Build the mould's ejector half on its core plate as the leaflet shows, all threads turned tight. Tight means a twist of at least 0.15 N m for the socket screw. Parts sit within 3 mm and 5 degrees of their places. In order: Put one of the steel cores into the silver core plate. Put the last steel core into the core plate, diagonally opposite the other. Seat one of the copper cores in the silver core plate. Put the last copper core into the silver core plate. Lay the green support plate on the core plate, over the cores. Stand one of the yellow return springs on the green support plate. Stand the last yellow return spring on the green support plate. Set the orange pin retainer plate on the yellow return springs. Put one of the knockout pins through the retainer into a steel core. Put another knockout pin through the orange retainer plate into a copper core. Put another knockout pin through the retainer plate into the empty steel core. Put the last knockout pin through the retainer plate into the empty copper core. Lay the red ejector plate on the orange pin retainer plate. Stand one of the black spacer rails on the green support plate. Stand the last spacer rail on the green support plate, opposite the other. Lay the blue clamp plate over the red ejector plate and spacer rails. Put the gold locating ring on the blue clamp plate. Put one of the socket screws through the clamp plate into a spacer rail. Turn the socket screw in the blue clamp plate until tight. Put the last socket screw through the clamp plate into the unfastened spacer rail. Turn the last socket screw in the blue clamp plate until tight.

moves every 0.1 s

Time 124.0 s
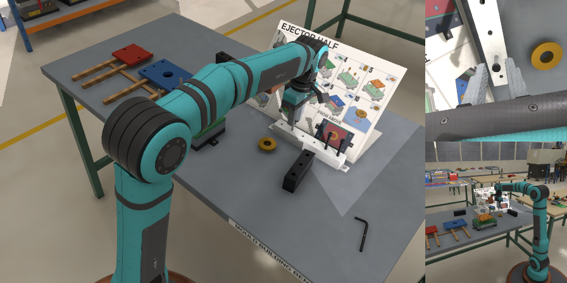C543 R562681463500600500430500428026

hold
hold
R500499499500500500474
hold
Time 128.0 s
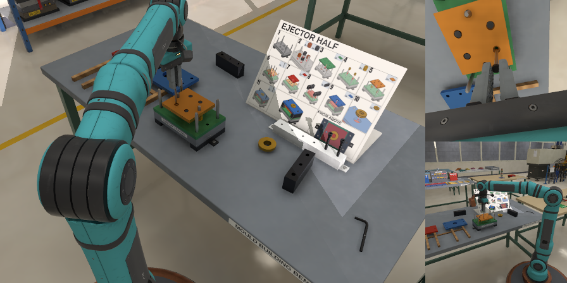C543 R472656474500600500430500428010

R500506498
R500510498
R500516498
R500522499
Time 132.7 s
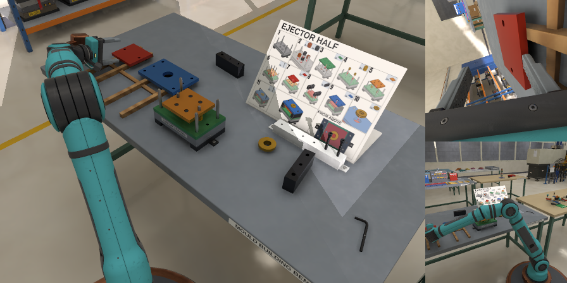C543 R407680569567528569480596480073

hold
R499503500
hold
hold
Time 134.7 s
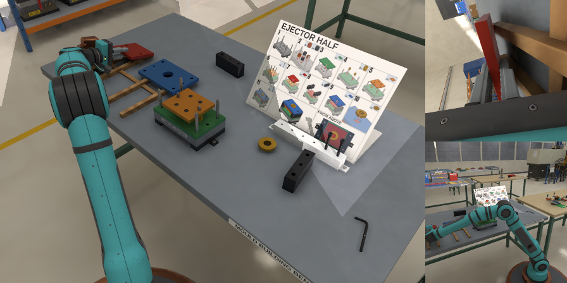C543 R413686577567525570482597482012

R499498498500500500500
hold
hold
hold
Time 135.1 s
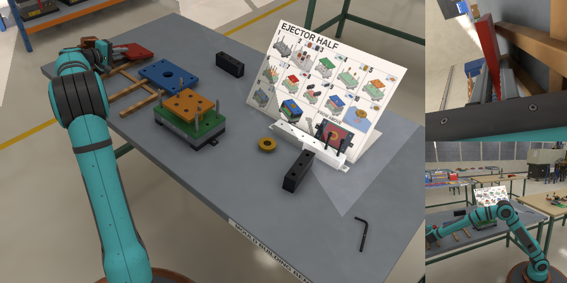C543 R413686577567525570483597482012

R499484499
R500469497
R507455486
R515451472502500499500
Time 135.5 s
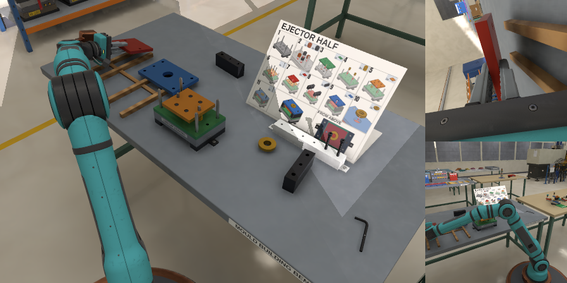C543 R414678575567527569481596481012

R524460456502500498500
R531471446502500498500
R535480439502500497500
R536483437
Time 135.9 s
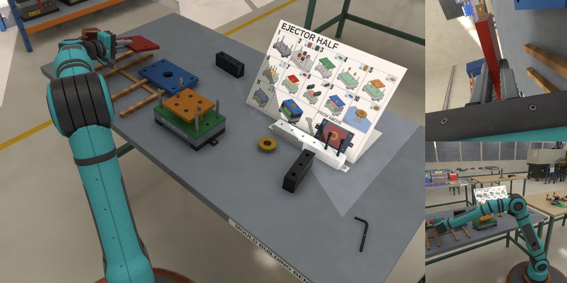C543 R424669558567524570483597483012

R536484435502501498500
R536484435502501498500
R537485435
R537485436502500498500
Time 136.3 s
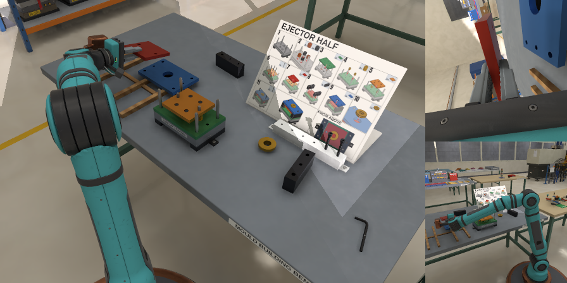C543 R436664537568522570485598484012

R537485436502500498500
R536485436503500498500
R536484435
R536485435502501498500
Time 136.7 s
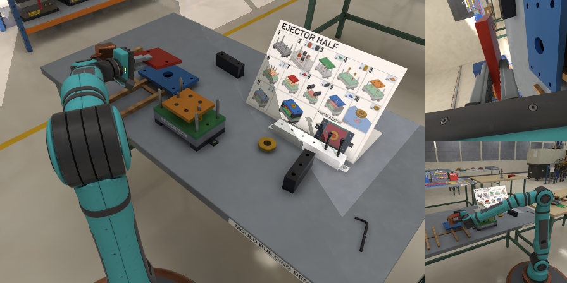C543 R448660517568519571486598486012

R537484435502501498500
R537485436502501498500
R537485436502500498500
R536485435502500498500
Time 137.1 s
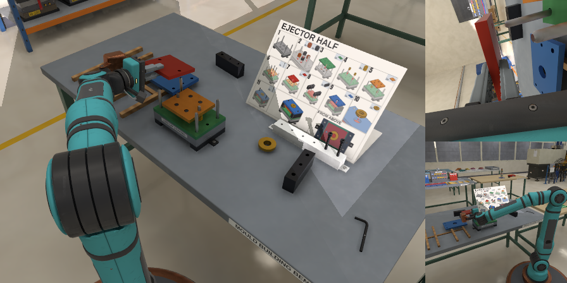C543 R459656499568517571488598487012

R537486435
R536490436502501498500
R532506443
R526522453502501498500
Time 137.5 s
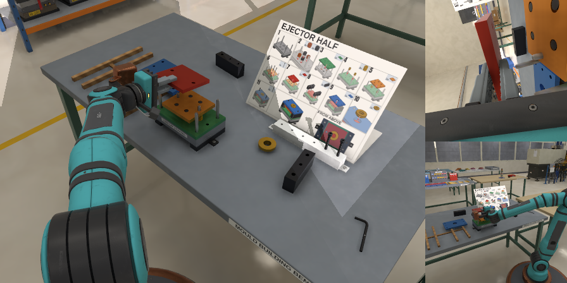C543 R472655476569515571489599489012

R517533469
R509532483
R503522493
R500511497
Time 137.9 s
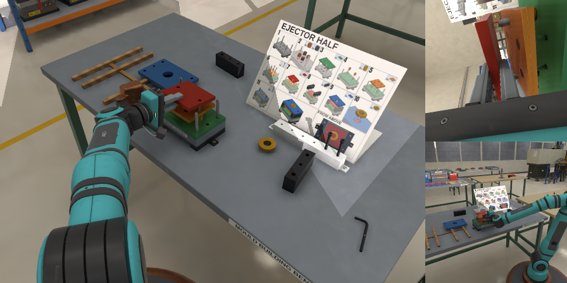C543 R476664471569514571490599490012

hold
hold
hold
R499499499501499500500
R499501499500499500500
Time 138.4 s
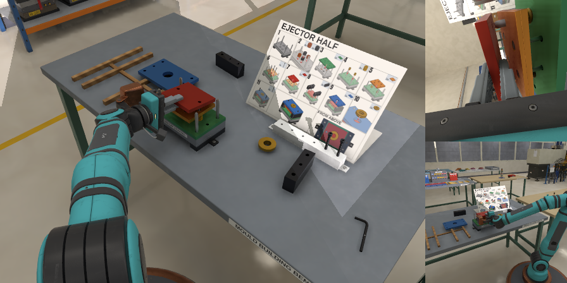C543 R476666470569515571490599490012

R499503499
R499504499
hold
hold
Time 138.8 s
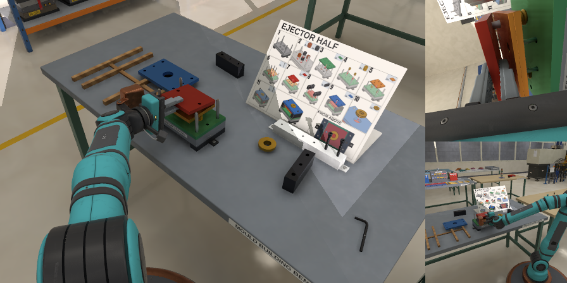C543 R476667470568515571489599489012

hold
hold
R500499499500500500510
R500499499500500500506
hold
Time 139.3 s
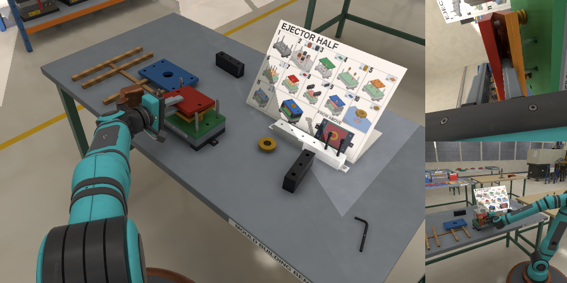C543 R476667470568516571489599489018

hold
hold
hold
R495499495
R490499490
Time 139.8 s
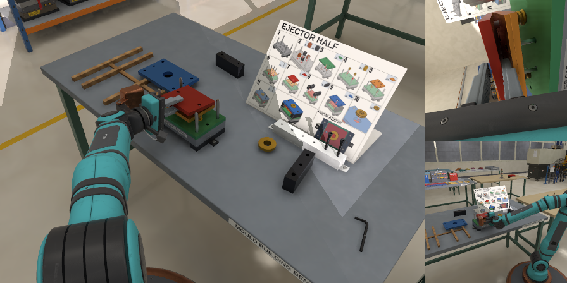C543 R475667470568516571489599489018

R486499485
R484498483
R484499483
R486499485
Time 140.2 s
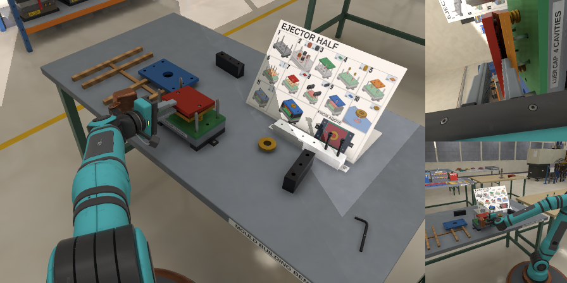C543 R471667466568515571489599489018

R490499490
hold
hold
hold
hold
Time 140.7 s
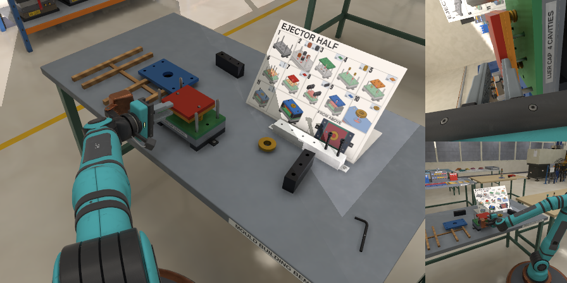C543 R469667463568516571489599489018

R503487495500502502532
R508478490500504504500
R518480481500507510500
R527491472499511514500
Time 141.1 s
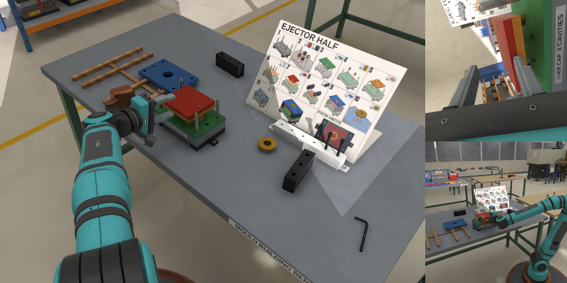C543 R470663462570517570486598489050

R533501466498513518500
R535507464498514519500
R535510463498515519500
R535511463498515519500
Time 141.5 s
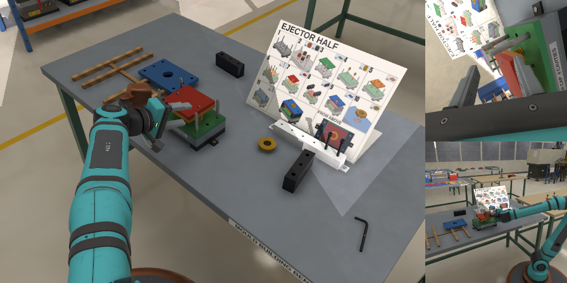C543 R483664450574535557463593491050

R535511464498515519500
R535511466498515520500
R535511469498515520500
R536510471498515520500
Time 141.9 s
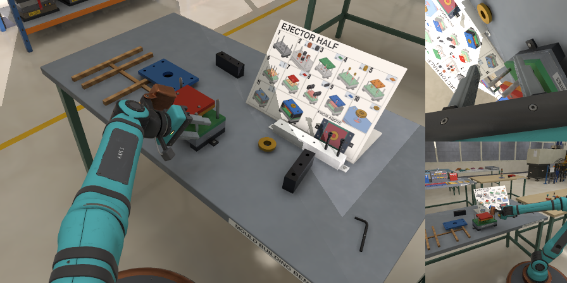C543 R495668438573553544443582497050

R537510474498515519500
R538510476498515519500
R540509479498515519500
R541509482498515519500
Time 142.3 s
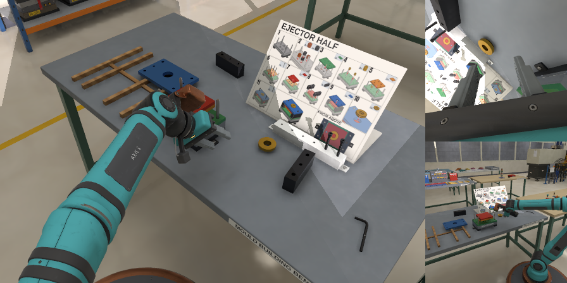C543 R507672430566569531426567507050

R542509485498515519500
R542509488498515519500
R543508490498515519500
R544508492498515519500
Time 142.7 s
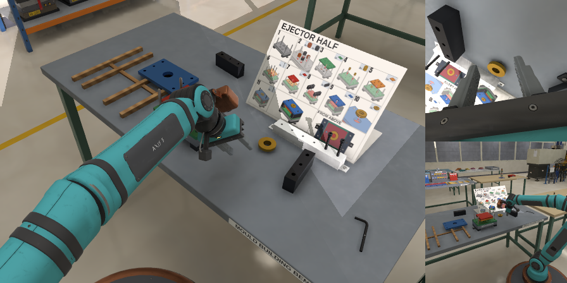C543 R521675426553583519415550519050

R545508494498515519500
R545508494497515519500
R545507495497515519500
R544507495497515519500
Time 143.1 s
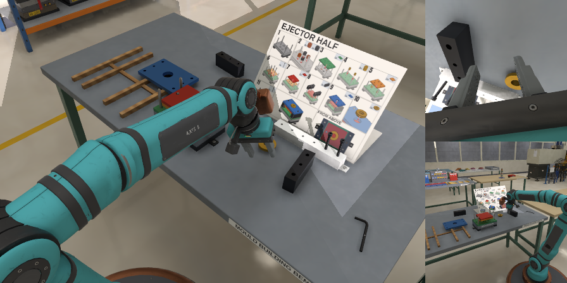C543 R536678424535593509411531533050

R544506495498515519500
R543506495498515519500
R543505495498514518500
R540505495498513517500
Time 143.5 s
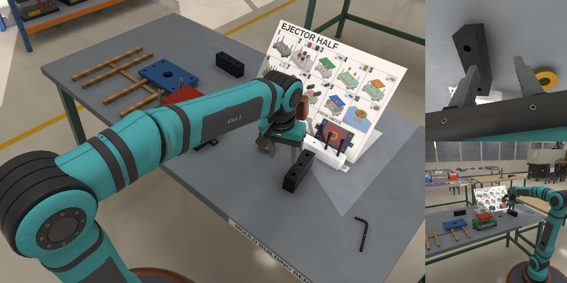C543 R550680423515599503413512547050

R534504496498511514500
R526503497499509511500
R515502498499506507500
hold
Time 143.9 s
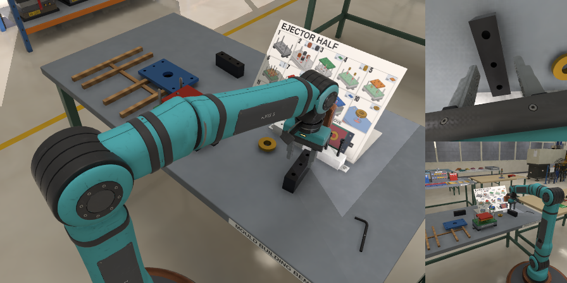C543 R560682422501600500417501556050

hold
hold
R500504499
R501509500
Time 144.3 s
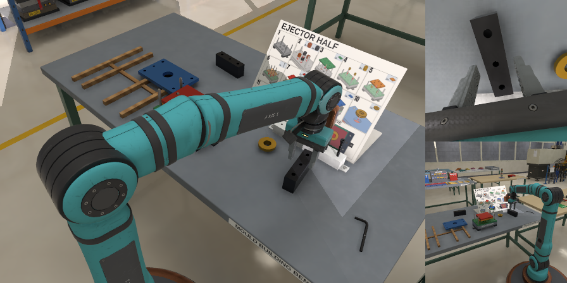C543 R561682422500600500418500557050

R501512500
R501512500
hold
hold
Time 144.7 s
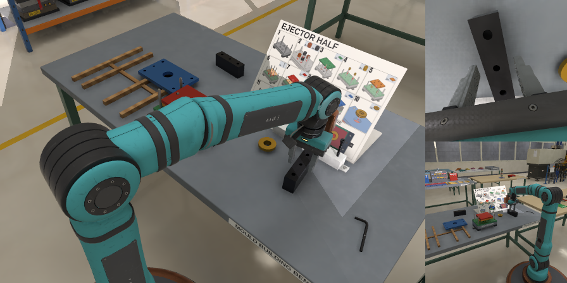C543 R561686422500600500418500557050

hold
hold
R499499499500500500460
R499499499500500500460
